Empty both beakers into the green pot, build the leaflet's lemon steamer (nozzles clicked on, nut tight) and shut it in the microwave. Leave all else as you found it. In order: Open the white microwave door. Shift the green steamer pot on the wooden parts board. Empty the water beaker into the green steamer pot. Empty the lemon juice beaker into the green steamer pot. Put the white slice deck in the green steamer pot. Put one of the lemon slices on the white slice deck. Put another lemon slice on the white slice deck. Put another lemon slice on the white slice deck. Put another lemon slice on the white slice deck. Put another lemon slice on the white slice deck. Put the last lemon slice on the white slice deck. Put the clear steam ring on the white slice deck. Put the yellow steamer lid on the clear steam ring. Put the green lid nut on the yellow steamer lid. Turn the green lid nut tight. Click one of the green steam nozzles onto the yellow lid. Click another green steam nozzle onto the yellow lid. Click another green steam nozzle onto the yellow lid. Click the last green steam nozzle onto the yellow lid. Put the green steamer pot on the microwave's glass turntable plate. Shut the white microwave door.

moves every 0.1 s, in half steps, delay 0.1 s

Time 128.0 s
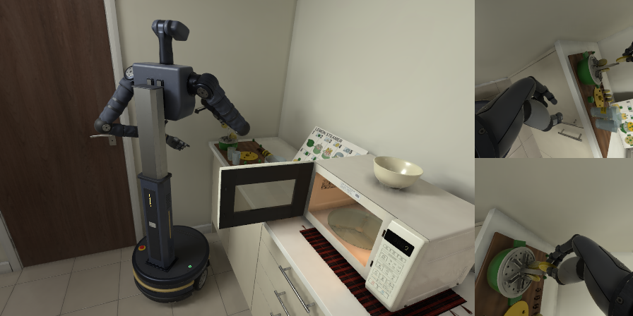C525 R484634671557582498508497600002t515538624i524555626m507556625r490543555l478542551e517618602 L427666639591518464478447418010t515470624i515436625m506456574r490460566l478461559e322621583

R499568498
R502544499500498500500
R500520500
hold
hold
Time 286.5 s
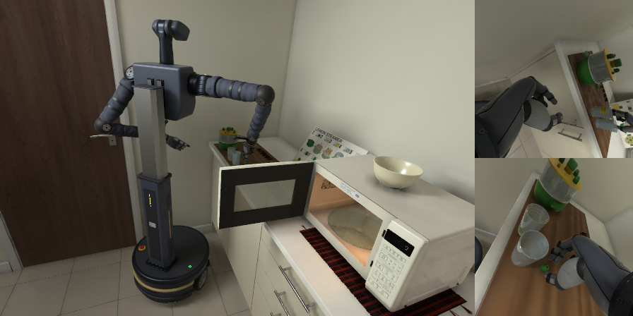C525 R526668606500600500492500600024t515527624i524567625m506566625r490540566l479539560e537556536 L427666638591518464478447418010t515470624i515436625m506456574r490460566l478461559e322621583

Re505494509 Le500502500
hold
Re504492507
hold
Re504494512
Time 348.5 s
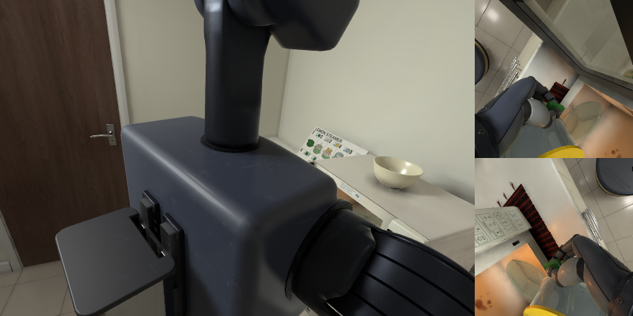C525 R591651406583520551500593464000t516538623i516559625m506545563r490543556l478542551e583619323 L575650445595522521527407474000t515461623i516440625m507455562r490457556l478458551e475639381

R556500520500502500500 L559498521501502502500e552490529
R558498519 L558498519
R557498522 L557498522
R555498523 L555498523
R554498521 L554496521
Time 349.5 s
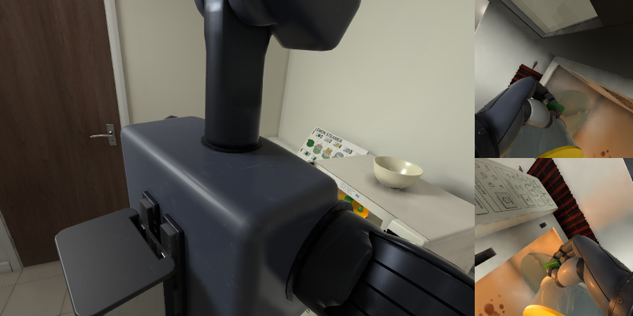C525 R620651417584520550499593464000t516538623i516559625m506545563r490543556l478542551e591611328 L605650456595522520527407474000t515461623i516440625m507455562r490457556l478458551e502630394

R543496518 L542496516e526474536
R542498516 L542496516e530472531
R542496516 L542496516t500468484e537470523
R542498516 L544498515e536466526
R540500515 L539500513e529466530
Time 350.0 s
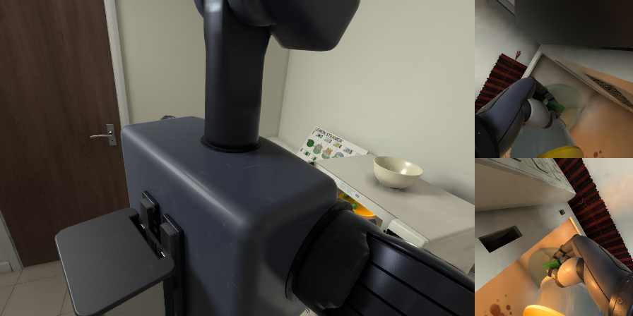C525 R631651421584520550499593464000t516538623i516559625m506545563r490543556l478542551e592607331 L616650460595522520527407474000t515461623i516440625m507455562r490457556l478458551e509624401

R532504513 L532504513e526470523
R518510508 L518510508
R508514502 L508514502
R501516497e499492507 L501516497
R496514497e503490505 L498512496
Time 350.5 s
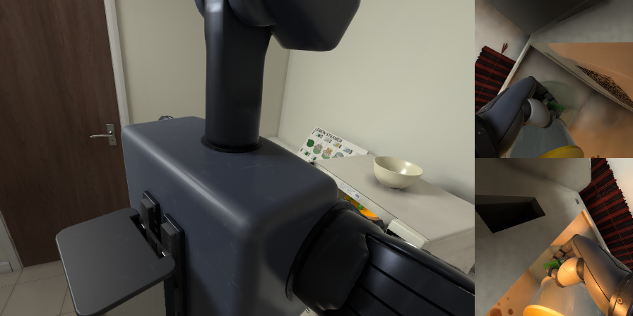C525 R638654424584520550499593464000t516538623i516559625m506545563r490543556l478542551e590605335 L623653463595522520527407474000t515461623i516440625m507455562r490457556l478458551e515617405

R499508498e503492505 L499508498
Re502494504 L499504498
L499500498
R499500498
hold
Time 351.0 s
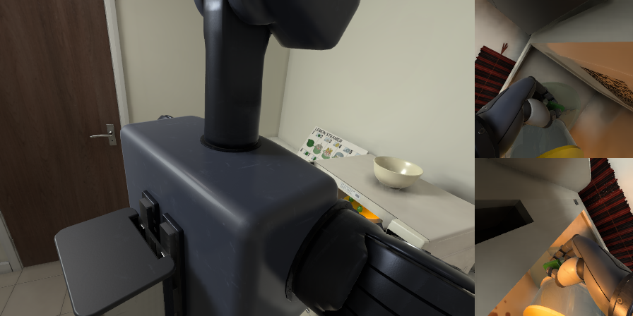C525 R638656423584520551499593465000t516537623i516558625m506545563r490543556l478542551e591603336 L623655463595522520527407474000t515461623i516440625m507455562r490457556l478458551e516617405

hold
Rt500517494i505474488 Lt500483493i505527488
Rt500501500i500500501 Lt500499500i500501500
Rt500499500i500502500 Lt500501500i500498500
R500500500t500499499i500503499 Lt500502500i500497500
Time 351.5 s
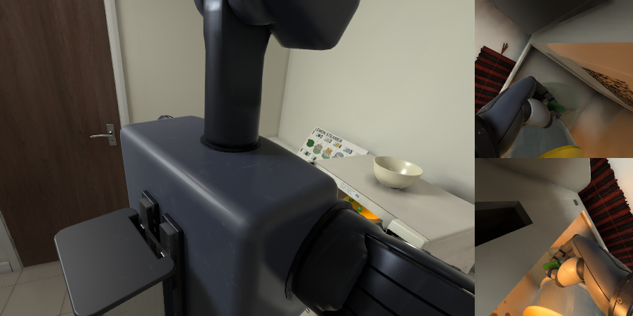C525 R638656423584520551499593464002t516535624i516559626m506545563r490543556l478542551e591603336 L623655463595522520527407474001t515463624i515439626m507455562r490457556l478458551e516617405

Ri500501499
hold
Lt499501500
Rt499499501i500501500m500499511r500497510l501497508 L498500501i500501499
R498500496t499504500i500495499m500499509r500498508l501498507 Lt499502499
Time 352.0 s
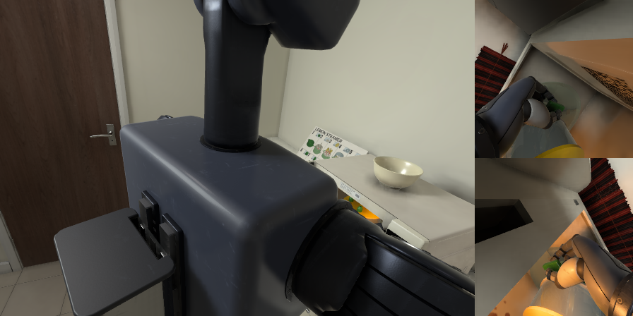C525 R638656423584520551499593464004t516534623i516561625m506545563r490543556l478542551e591603336 L623655463595522520527408473004t515464623i515436625m507455562r490457556l478458551e516617405

Rt500510498i501490497m500500504r500499504l500499503 L496502502
R494500494t501512496i502489496m500500497r500500497l500500498 L492500502t500501500
R488500490t500507498i501494498r500500497l501500498 L486500499
R482500487t500504499i501497500m500500497r500500497l501501498 L478500493
R475498486t499503499i500498500m500500497r500501497l501501498 L470498491t500499500
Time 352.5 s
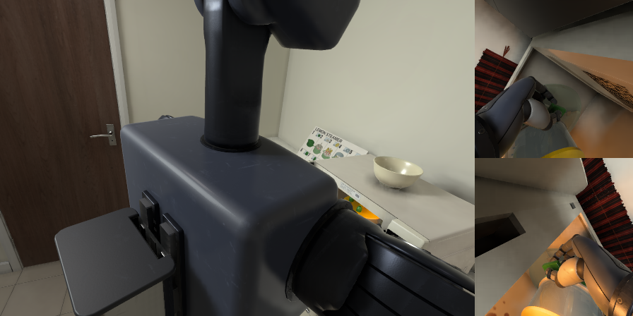C525 R635656422584520551499593464002t516535624i516559624m507544568r490541561l479540555e592604334 L620656462595522520527408473005t515466623i515437625m507455562r490457556l478458551e513619405

R465496485t499502500i500499500m500501498r500501498l500501498 L464494488t500502500i500502500m500500502r500501501l500501501
R455490483t499501500 L457490482i500502501r500501502
R447484481i500499500m500500502r500500501l500500501 L449486477t500503501i500501501m500502507r500502506l501502505
R438480481t500499500i500499500r500500502l500499502 L440482473t500502501m500503506r500501504l501501504e438536485
R427480482m500499503r500500503l500499503 L434482465m499501507r500501503e432536484
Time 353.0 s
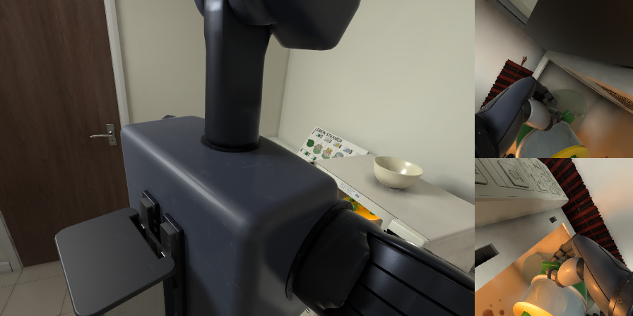C525 R623654417584520551499593464003t515535624i515562626m507544567r490541560l479540554e593608329 L607653458595522520527408473006t515468624i515438626m507457568r490459560l478460555e500628401

R419484484t500496501i500501500m500500503 L428486459r500500502l501502503
R416488483r500500502 L426488458m499499504
R415490482m500500502r500500502l500500502 L424488459m500500502r500500502
R429490470500498500500m500500502 L428476463503506501500m500500502r500500502l500500501e428518484
R452494448500494500500m499500502r500500502l500500502 L436458473509514504500r500500502e432506509
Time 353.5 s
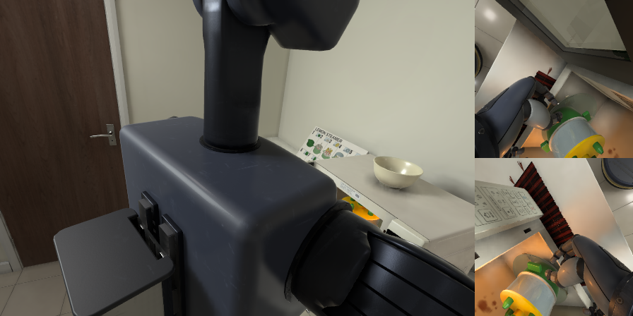C525 R602650413583520551499593464007t515531625i515563626m507544570r490541563l478540557e589611329 L589649448595523520527408473007t515469624i516438626m506457573r490459563l479462558e485635394

R481496426500492500500m499500502r500500502l500500502 L447434485514522506500r500500502l500499501e443494533
R504500405500488500500m500500502 L454414495518530508500r500500502
R518500393500486500500i500499500m500500502r500499501 L456404503522536511500l500499501
R523500390500486500500r500499501 L456402507526540511500r500501501
R522498393500486500500m500500501l501499500 L456402512528544510500e458454583
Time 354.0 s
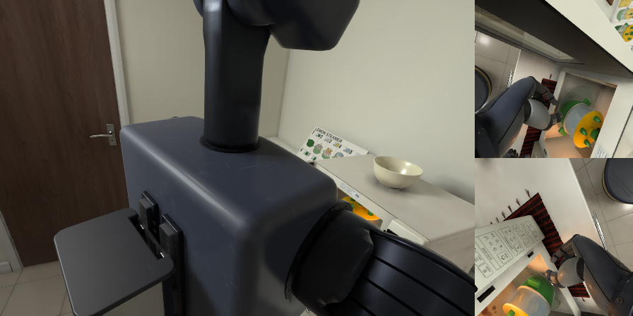C525 R600649390578521560502593464007t515531625i516563626m506543573r490541565l478540559e598615310 L575629445596528500525416452007t515469624i516438626m506457574r490459566l479461559e471633404

R520500397499486498500 L454402516531546511500e456444587
R515500413499488498500 L450402520532550510500
R510500438500492500500 L449406523534554509500
R506500465500496500500 L448410525537558505500
R504500486 L446414531539558502500
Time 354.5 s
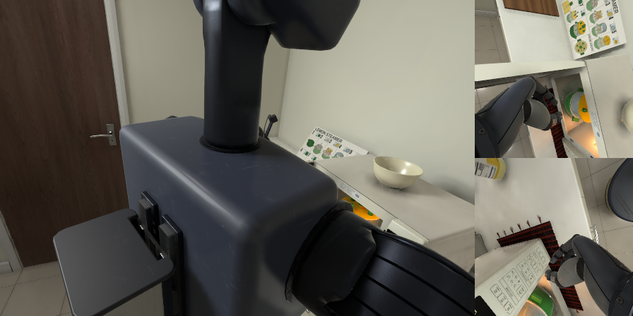C525 R603649367571521568506593465007t515531625i516563626m506543574r490540566l479539559e607610283 L561604448585542468502437423007t515469624i516438626m506457574r490460566l478461559e459618425

L446424535540558499500
L448436539540558494500
L452452541542556489500
L453468543545552483500
L456488549546546476500e480512484
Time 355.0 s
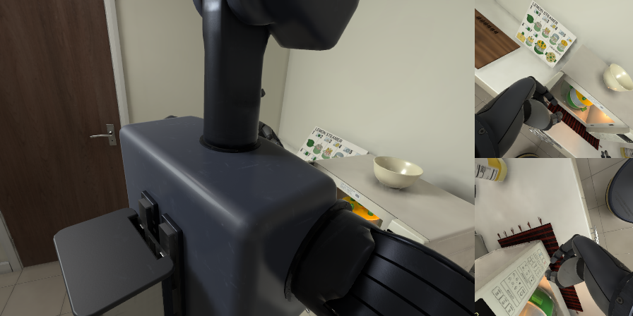C525 R603649367571521568507593465007t515531625i516563626m506543574r490540566l479539559e608610281 L545587458563556446451475417007t515469624i516438626m506457574r490460566l478461559e444603434

L458508554548540470500e492532472
L465534557547532468500e504544466
L472556558547524468500
L481570553541516471500
L490578544532510476500
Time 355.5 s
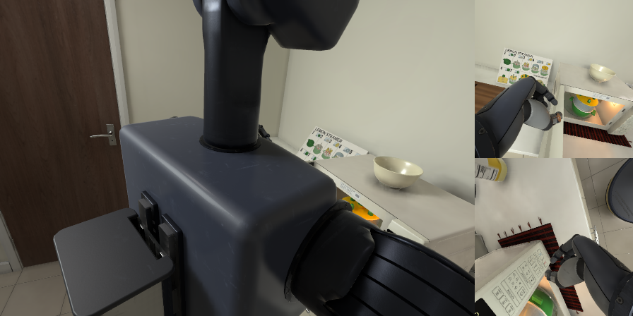C525 R603649367571521568507593464007t515531625i516563626m506543574r490540566l479539559e608610281 L536597474566559453430525433007t515469624i516438626m506457574r490460566l478461559e446614425

L495580530523504483500
L499574514513502491500
L500558504507500496500
L500540500
L499522498
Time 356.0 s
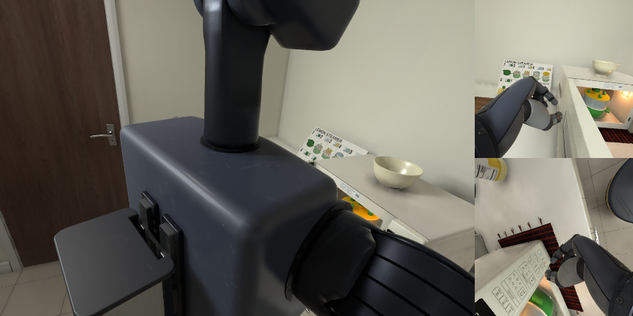C525 R604649367571521568507593464007t515531625i516563626m506543574r490540566l479539559e608610281 L536613479570558459431539438007t515469624i516438626m506457574r490460566l478461559e450621419

hold
hold
hold
L502500495
L505500488
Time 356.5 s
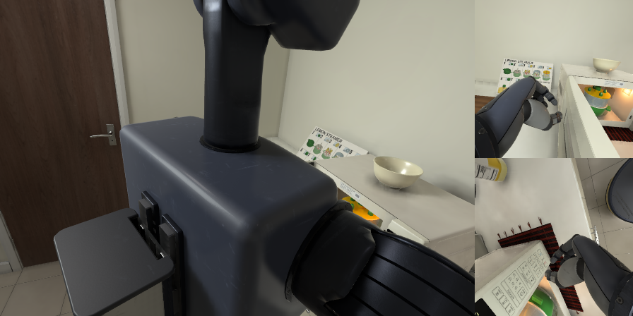C525 R604649367571521568507593464007t515531625i516563626m506543574r490540566l479539559e608610281 L536615478570558459431539438007t515469624i516438626m506457574r490460566l478461559e450622418

L508500477
L511498465
L512498450
L517500439
L522498431t502502501i500499500
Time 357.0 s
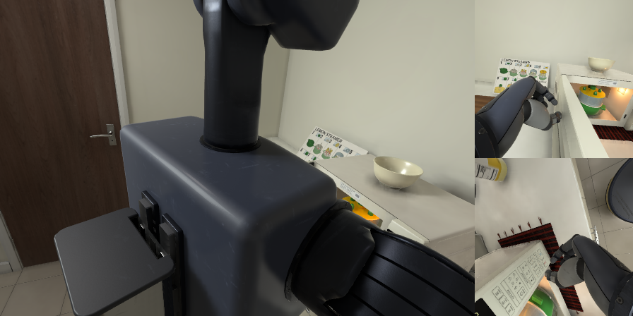C525 R604649367571521568507593464007t515531625i516563626m506543574r490540566l479539559e608610281 L538615469570559459431539438006t514468624i516438626m506457574r490460566l478461559e448624414

L526498430
L532498433
L540500438
L544500442
L550500444
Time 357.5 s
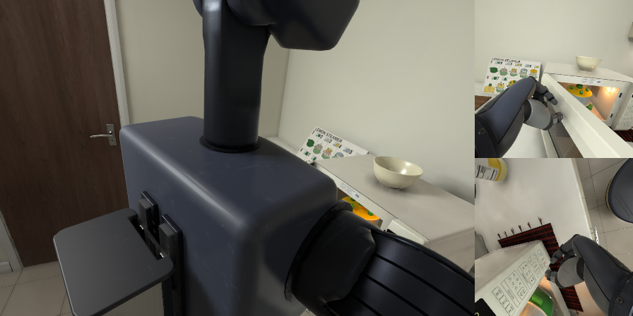C525 R604649367571521568507593465007t515531625i516563626m506543574r490540566l479539559e608610281 L547615451570559459431539438008t515470625i516437626m506457574r490460566l478461559e447629405

L556498448
L559498453
L562498458e543514491
L564500463e551514493
L565498470e553512497
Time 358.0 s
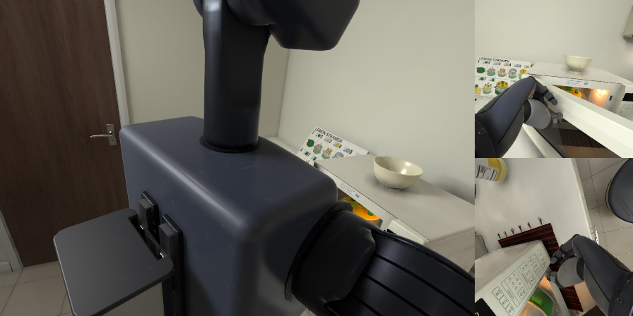C525 R603649367571521568507593464007t515531625i516563626m506543574r490540566l479539559e608610281 L564614437570558459431538438008t515470625i516437626m506457574r490460566l478461559e457633401

L565498477e554508499
L560500484
L553500490
L546500493
L544500497
